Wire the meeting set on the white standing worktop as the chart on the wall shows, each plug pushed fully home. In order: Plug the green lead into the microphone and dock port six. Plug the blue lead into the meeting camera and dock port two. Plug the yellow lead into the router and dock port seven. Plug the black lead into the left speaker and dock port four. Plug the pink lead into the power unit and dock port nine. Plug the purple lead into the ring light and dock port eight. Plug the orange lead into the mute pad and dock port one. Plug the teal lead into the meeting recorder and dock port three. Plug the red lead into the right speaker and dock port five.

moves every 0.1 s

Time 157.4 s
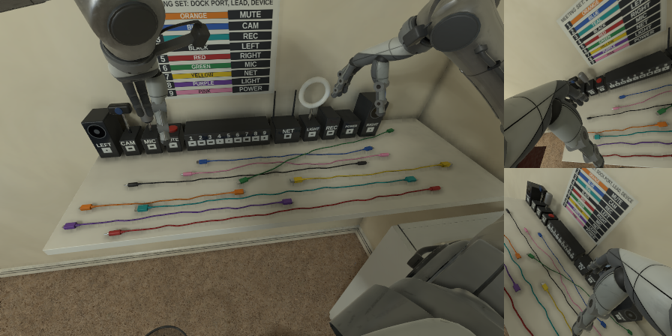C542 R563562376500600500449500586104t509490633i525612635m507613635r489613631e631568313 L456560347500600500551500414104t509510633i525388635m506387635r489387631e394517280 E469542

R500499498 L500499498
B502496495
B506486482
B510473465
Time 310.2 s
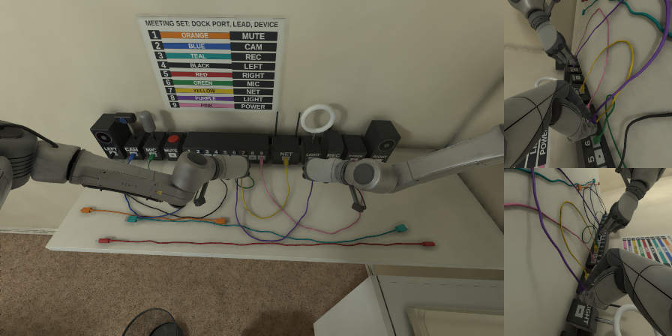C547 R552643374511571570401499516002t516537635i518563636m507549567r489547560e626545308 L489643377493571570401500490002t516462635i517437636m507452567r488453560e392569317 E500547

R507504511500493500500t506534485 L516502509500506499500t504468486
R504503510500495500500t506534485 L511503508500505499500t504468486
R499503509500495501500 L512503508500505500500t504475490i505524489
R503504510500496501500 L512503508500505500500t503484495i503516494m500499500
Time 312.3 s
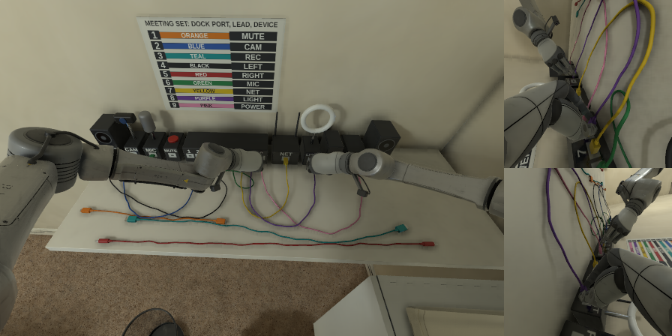C547 R557651388503571571400500504003t516538635i517564637m507549567r489547560e633583293 L501651391502571571400500504003t516463635i518437636m507451567r488453560e404578322 E500547

hold
hold
R498499501499499503500 L499498500500499496500
R498499503498499505500 L499498502500498492500
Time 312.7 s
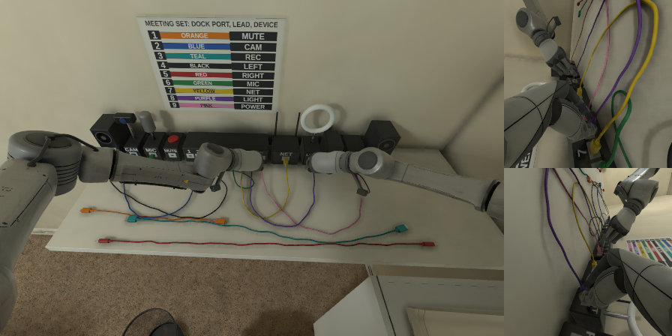C547 R556651389500572570400497503003t516538635i517564637m507549567r489547560e633585292 L501651391504571571400503503003t516463635i518437636m507451567r488453560e403579321 E500547

R499500503t505519494i504480493 L498499503500498493500t503482495i502517494
R499498503t504517494i503482493 L498499503t504479493i503520492
R499499502t504517494 L499499503t504481493i503518493
R499499502t505517494 L499500502t503484495i502516495
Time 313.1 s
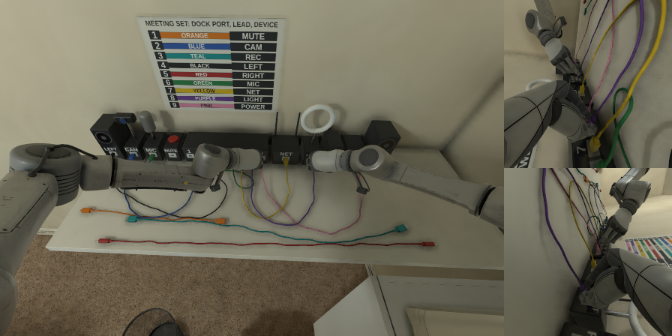C547 R557651390499572569400496503003t516537635i517564636m507549567r489547560e632589291 L501651393506570571400508501003t516463635i517437636m507451567r488453560e402584319 E500547

R500499502t505518494i503483494 L500499502i503516494
Rt505518494
Rt505519494i503481494 L499499501
Rt505518494i503483494 Lt504480494i503519493
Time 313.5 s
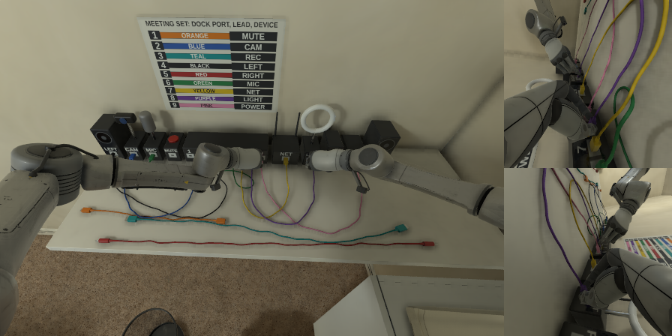C547 R557651391499572569400496503003t516538635i517564637m507549567r489547560e631589292 L501651393506570571400508501003t516463635i518437636m507451567r488453560e403584319 E500547

R499499500t505518495i503482494 Lt503482494i502517493
Rt505520493i504479492 Lt504479493i503520492
Rt505519494i503480493 Lt504476491i504523490
Rt505524491i503476490 Lt505472489i505527488
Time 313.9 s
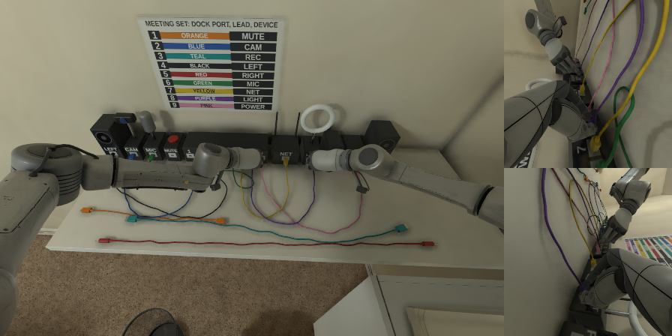C547 R557651391499572569400496503003t516538635i519564637m507549567r489547560e631589292 L501651394506570571400508501003t516463635i517437635m507451567r488453560e402584319 E500547

R499499501t505521493i501479492 L499499501t505469487i506530486
R499499502t506524491i503476490 L499499502t505468486i506531485
R499499503t506527490i505474489 L499499503t505468486
R500499504t506530488i505471487 L499500504t505468486
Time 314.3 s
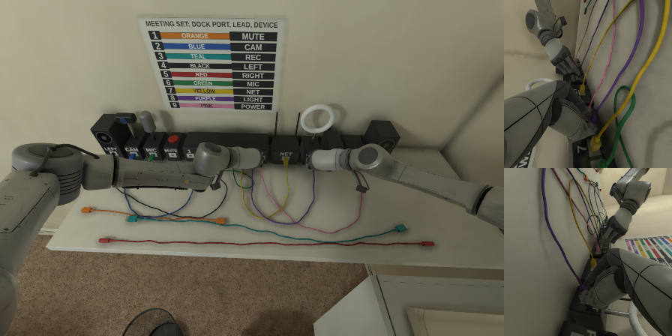C547 R557651392499572569400496503002t516538635i518564636m507549567r489547560e631589293 L501651394507571571400508501002t516462635i517437636m507451567r488453560e403584320 E500547

R500499505t507532486i505468485 L499500505t505468486
R500500506t507533485i506467484 L499500505t505468486
R500500506i505466484 L498500506t505469487
R500500507i506467484 L498501507t505469487
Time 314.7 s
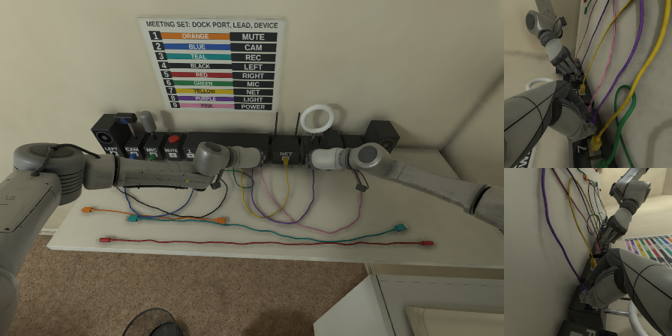C547 R557651393499572569400496503002t517539635i517564637m507549567r489547560e630590294 L501651395507571571400508502002t516462635i517437636m507451567r488453560e403584320 E500547

R500500507 L498501508t505469487
R501500508 L499501509t505469487
R501501509 L498501509t505469487
R501501510 L498501510t505469487
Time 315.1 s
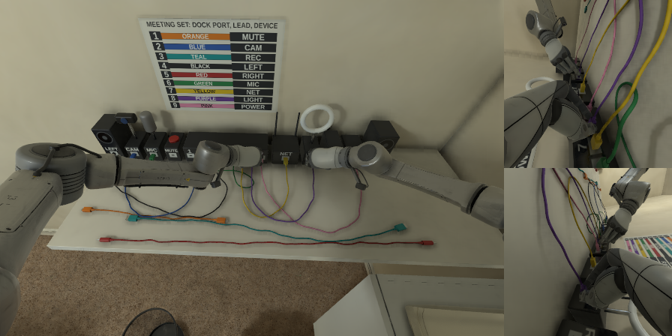C547 R557651395499572569400496503002t517538635i517564636m507549567r489547560e629591295 L501651397507571571400508502002t516462635i517437635m507451567r488453560e404585321 E500547

R501500508t504532485i507466483 L498501509t505468486
R502501509t504532485 L498501510t505468486
R501501508t504532486 L498502508t505469487
R501501507t504533486 L499502507t504468486
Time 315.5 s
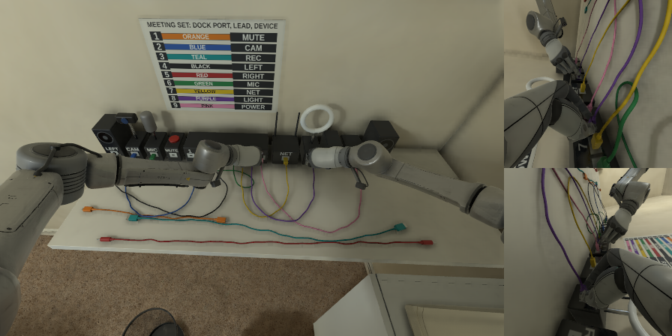C547 R557651395499572569400496503002t516538634i517563636m507549567r489547560e629591296 L501651398507571570400508502002t516462635i518437636m507451567r488453560e404585322 E500547

Rt504533486 L499502507t504468486
Rt504533486 Lt504468486
R501501507t504533486 Lt504468486
Rt504533486 Lt504468486
Rt503529488i505471487 Lt503472489i504527488
R501500505t501512496i502487496 L499501505t501488496i501512496
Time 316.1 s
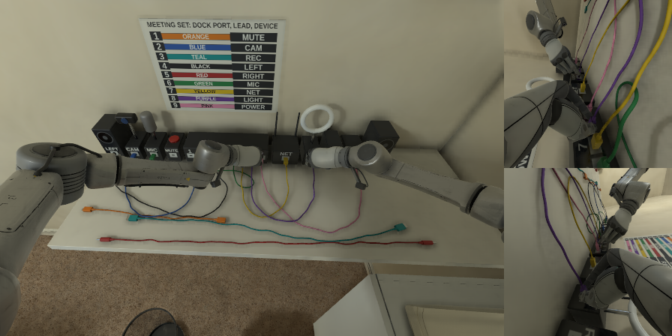C547 R557651395499572569400496503002t516538635i518563636m507549567r489547560e629591295 L501651398507571571400508502002t516462635i519437636m507451567r488453560e404585322 E500547

R500500503t500499500i499500500 L499501503t500501500i499500500
R499500501i499500500 L499500501i499500500
R499498499i500501500 L498499499i500499500
R499495496t500499500 L499496497t500501500
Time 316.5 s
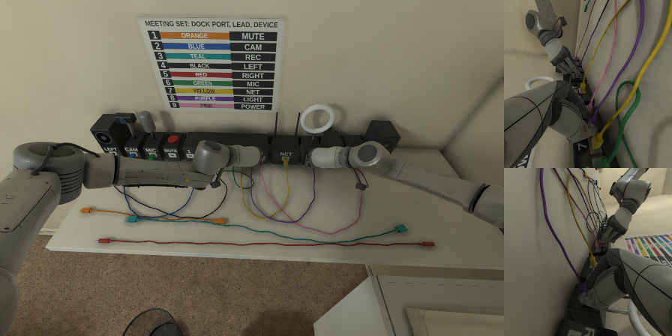C547 R557651393499572569400496503006t516535635i517566637m507549567r489547560e630590293 L501651395506571571400508501005t516464635i517435636m507451567r488453560e403584319 E500547

R499492494t500498499i500502499 L499492495t500502500i500498500
R498486490t499495500i499505499m500500502r500499502 L498486491t500504499i500497499
R499481484i499505499m500499505r500499505 L498481484
R495477479500501500500t500498500i499503499m500497506r500499506 L494477479500498500500t500501500i500499500m500500502r500502504
